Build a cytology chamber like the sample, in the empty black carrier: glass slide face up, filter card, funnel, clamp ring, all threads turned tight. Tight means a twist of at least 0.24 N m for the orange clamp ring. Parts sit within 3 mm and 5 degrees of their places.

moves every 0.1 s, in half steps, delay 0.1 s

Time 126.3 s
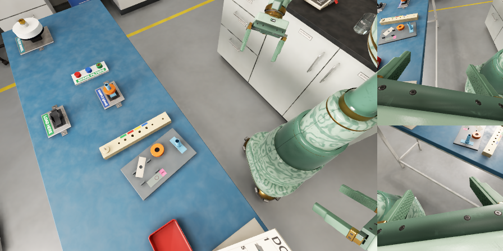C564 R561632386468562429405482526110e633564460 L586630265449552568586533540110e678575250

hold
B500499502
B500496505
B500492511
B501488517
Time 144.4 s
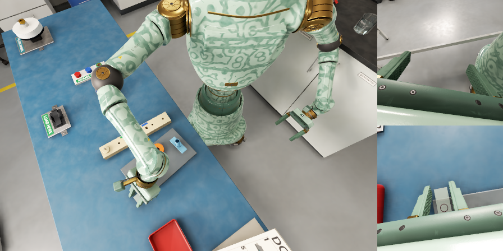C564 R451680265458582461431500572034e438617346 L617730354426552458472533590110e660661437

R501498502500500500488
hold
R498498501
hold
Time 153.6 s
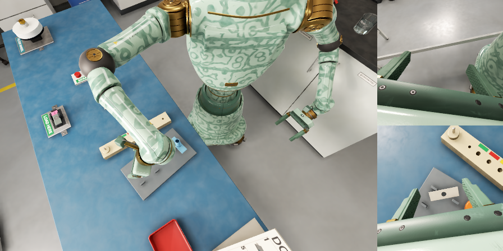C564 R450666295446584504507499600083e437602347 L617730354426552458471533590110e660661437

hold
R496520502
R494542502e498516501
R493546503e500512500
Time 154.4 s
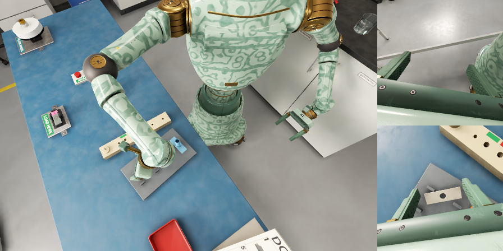C564 R449677295446584504507500600083e437607347 L617730354426552458471533590110e660661437

hold
hold
R500500500500500500489
hold
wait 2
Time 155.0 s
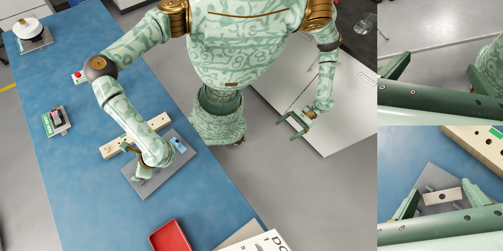C564 R449678295446584503507500600083e437607347 L617730354426552458471533590110e660661437

hold
hold
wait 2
R498476501
R493454503
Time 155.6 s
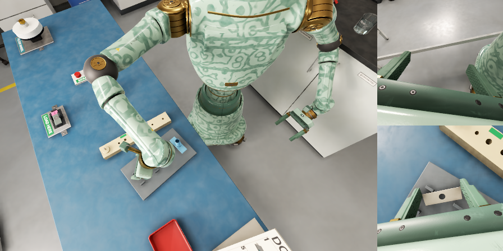C564 R449678295446584503507500600076e437607347 L617730354426552458471533590110e660661437

R476438514500498500500
R454434526501494502500
R432442535501490502500
R417456541502488499500
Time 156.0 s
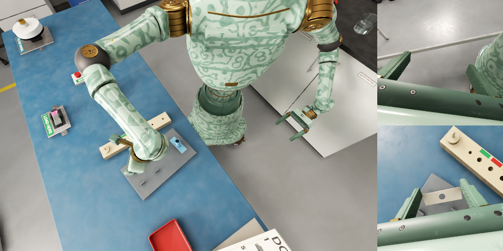C564 R443666298446584502505501600076e431601352 L617730354426552458471533590110e660661437

R411470546500484500500
R409478547501480502500
R409482547501480502500
R407486547501480502500
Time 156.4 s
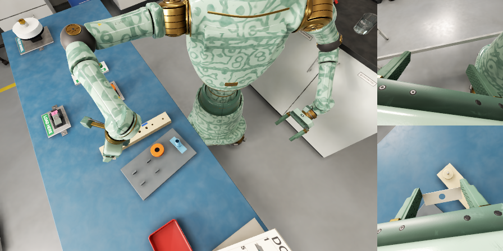C564 R425659307447584495492501600076e418599370 L617730354426552458471533590110e660661437

R407492547501480502500
R408496545501480502500
R411500546500480500500
R409502547498480501500
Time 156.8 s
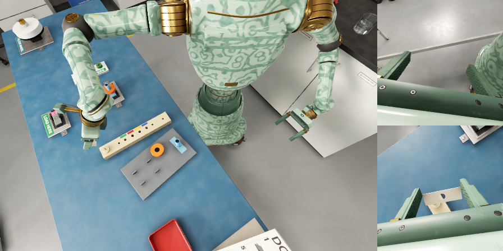C564 R405657318448584488477500597076e409606392 L617730354426552458471533590110e660661437

R407504547499480503500
R409506547499480503500
R410510549501478502500
R412514548501480502500
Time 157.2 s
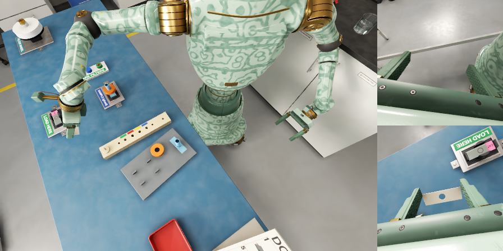C564 R385658328450584479462501593076e408616411 L617730354426552458471533590110e660661437

R412518548498482501500
R415520544498484501500
R418524543500488500500
R427528539501492502500
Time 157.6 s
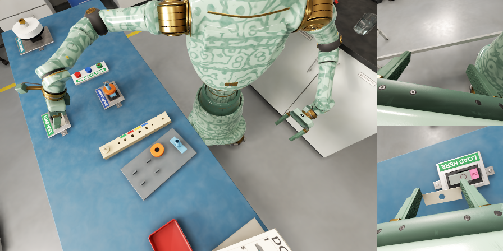C564 R366662338453584472449501586076e410622423 L617730354426552458471533590110e660661437

R445530529499496503500
R462528523
R479514511500500500500
hold
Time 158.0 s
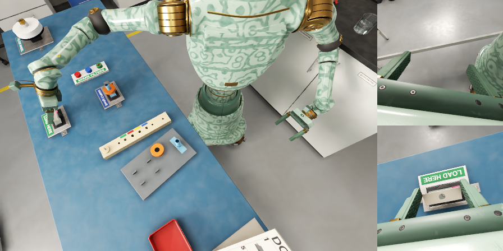C564 R353669345454584470446500584076e411624426 L617730354426552458471533590110e660661437

hold
hold
hold
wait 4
R501506497
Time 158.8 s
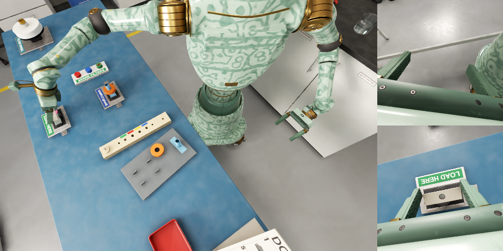C564 R353669345454584470446500584076e411624426 L617730354426552458472533590110e660661437

R501514497
R499514498
R500512500
R501512502497500499500e503512503
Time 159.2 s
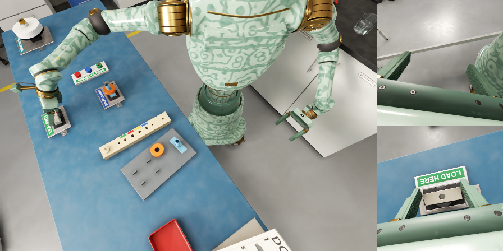C564 R353672345454584470446500584076e411624425 L617730354426552458472533590110e660661437

R501514502
R501512502
R501508502
hold
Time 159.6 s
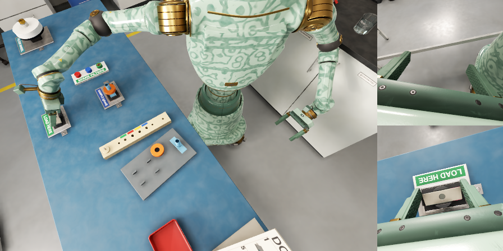C564 R353675345455584469446501584076e411626426 L617730354426552458472533590110e660661437

hold
hold
R500500500500500500510
R500500500500500500506
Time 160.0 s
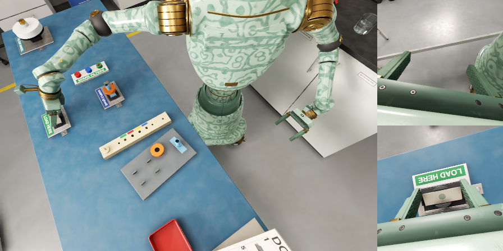C564 R353675345455584469446501584086e411626426 L617730354426552458471533590110e660661437

R500496500
R504476498
R512452497
R540442492500498500500
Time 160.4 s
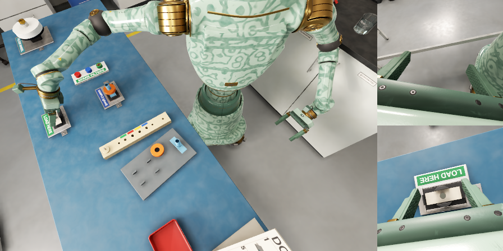C564 R354670345455584469446501584082e411624426 L617730354426552458471533590110e660661437

R572446485502496499491e501490513
R594458480502494499500e501496508
R604470478501492497492e500494506
R608480479503490497500e499492503
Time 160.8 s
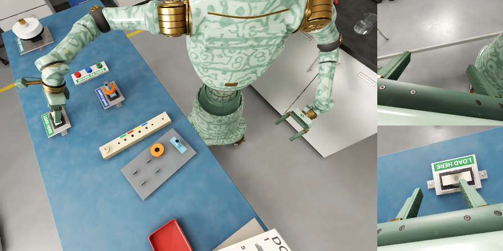C564 R370661341456584468443501582064e411623428 L617730354426552458471533590110e660661437

R612486477503488497493e496490491
R611490475502486495500e495490487
R612494477504486494492e493488477
R610496478505486496500e491490469
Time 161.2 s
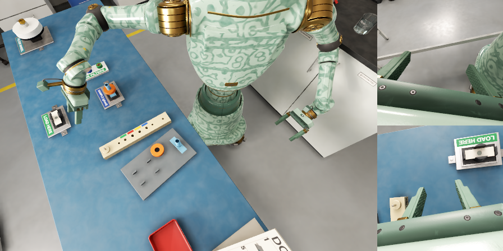C564 R393658337460585466436501577049e411621427 L617730354426552458471533590110e660661437

R612498477503486497493
R612500477502486495500
R614502478502486495493
R612502477503486497500
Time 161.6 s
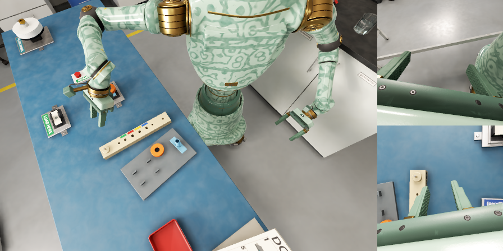C564 R417657331466587464428501570035e409617419 L617730354426552458472533590110e660661437

R612504477505486496500
R612506477505486496500
R613506479503486497500
R611508480503486497500
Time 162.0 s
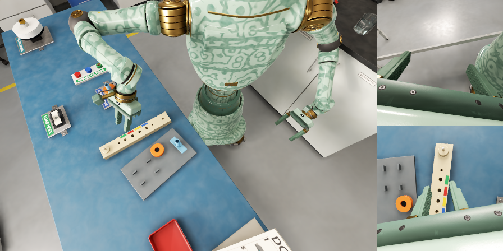C564 R441658326471588463422500562036e408611402 L617730354426552458471533590110e660661437

R613510479503486497500e525460390
R612512477503486497500
R608512479503488497500
R606518479503492497500
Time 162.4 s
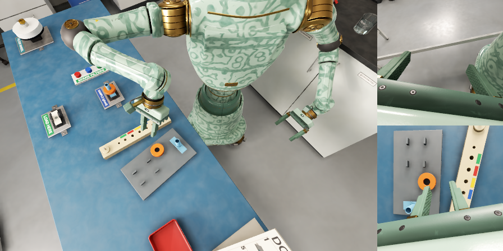C564 R467661321476590462415500553036e416601372 L617730354426552458471533590110e660661437

R601520482501494497500
R584522484
R563520489
R534512494e526498470
